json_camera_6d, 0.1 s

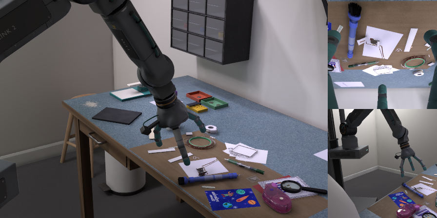R 54 100 1258, 30 78 55, -11 -54 83, 139, tips 0 -77 148, 67 38 147, -67 39 147. Camera 651, 1 -93 -37
{"arm": {"position": [0.054, 0.100, 1.258], "rotation": [-0.948, 0.307, 0.079, -0.106, -0.541, 0.834], "gripper": 0.139, "thumb": [0.000, -0.077, 0.148], "index": [0.067, 0.038, 0.147], "middle": [-0.067, 0.039, 0.147]}}

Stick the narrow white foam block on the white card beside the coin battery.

{"arm": {"position": [0.040, 0.094, 1.245], "rotation": [-0.918, 0.375, 0.131, -0.125, -0.585, 0.801], "gripper": 0.142, "thumb": [0.000, -0.082, 0.147], "index": [0.071, 0.041, 0.147], "middle": [-0.071, 0.041, 0.147]}}
